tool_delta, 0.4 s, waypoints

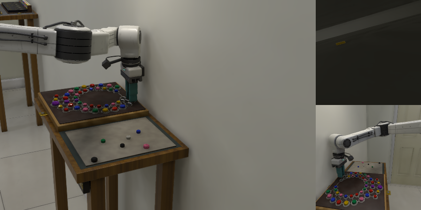R -76 556 1345, 3 100 2, 40 0 -92, 21. Base. Camera 600, 1 40 92, 100 -4 0

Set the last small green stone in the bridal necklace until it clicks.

R484524476500500500500 B500500500
